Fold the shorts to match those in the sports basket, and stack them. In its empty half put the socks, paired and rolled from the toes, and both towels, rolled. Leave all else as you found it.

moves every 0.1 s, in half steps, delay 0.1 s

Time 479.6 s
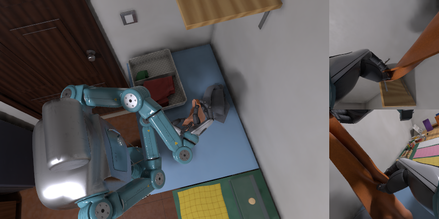C568 R515744327583534544547500412007t515531625i522553626m504555626e469746260 L524690331488489599401506488000t516464626i522450625m506449626e461673331

Ri499497499m500493499
Rm500493499
Rt500510498i499495498m500498498
Rt501520495i498488496m500496497
Rt502529490i498483492m501494495
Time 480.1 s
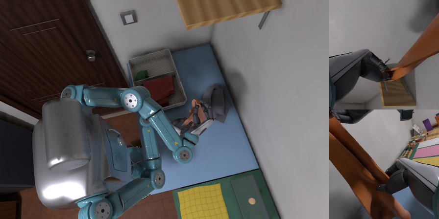C568 R515744327583534545548500412006t515531625i521552626m504551626e469746260 L524690331488489599401506488000t516464626i522450625m506449626e461673331

Rt503531488i498480491m501491495
Ri499479491m501490495
R501500498i499480491e509494497
Re511494497
Rt503531488i498480491
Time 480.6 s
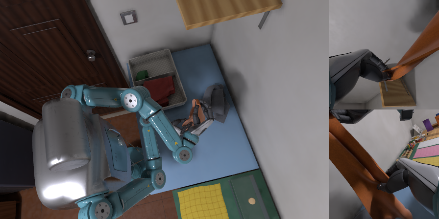C568 R515743327583534545548500412004t515533625i521551626m505552626e471745260 L524690331488489599401506488000t516464626i522450625m506449626e461673331

R501500498
R501500496
Rt502531487m500489494
Rt502532487
hold
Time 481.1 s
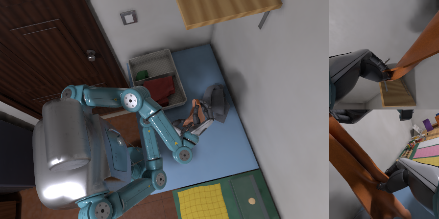C568 R516744326583534545548500412004t516533625i523551626m505552626e471745259 L524690331488489599401506488000t516464626i522450625m506449626e461673331

hold
hold
hold
hold
hold
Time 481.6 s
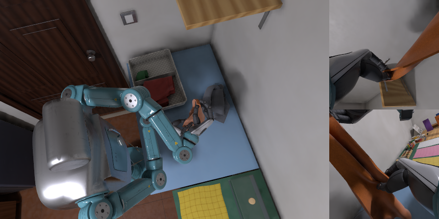C568 R516744326583534545548500412004t516533625i523551626m506552626e471745259 L524690331488489599401506488000t516464626i522450625m506449626e461673331

hold
hold
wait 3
R498496493504500501500
R497492484505498504500
R495490475508498507500e495516477
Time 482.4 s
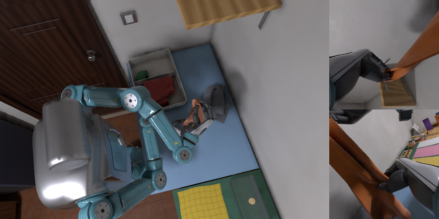C568 R515743325582535546548502412004t516533625i523551626m506552626e471746258 L524690331488489599401506488000t516464626i522450625m506449626e461673331

R493488468510498509500e488522473
R493486464510498509500e486522472
R493484464510498509500e487520475
R495488471510498507500e490516480
R496492480507500504500e492510487
